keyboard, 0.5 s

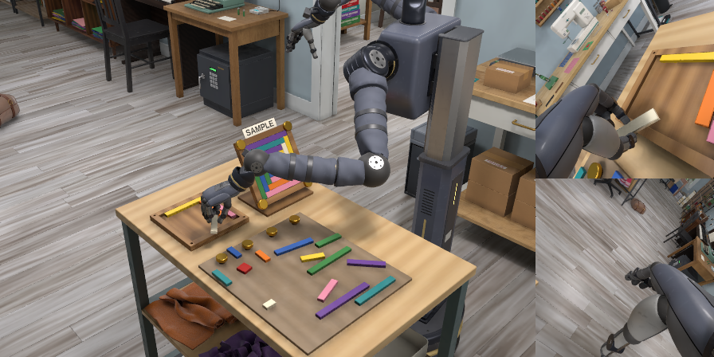R 108 651 1992, 0 100 0, -76 0 65, 96, tips 15 -12 123, 21 106 124, 4 106 125, -13 107 122, -28 104 102. L -169 923 1351, -11 99 -1, 99 11 8, 6, tips 15 -31 124, 16 -60 125, 7 -44 67, -10 -41 60, -21 -40 54. Base. Camera 992, -1 51 86, 100 2 0

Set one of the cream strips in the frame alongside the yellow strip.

L> a60 r2 w84 i1 e30 j3 x6
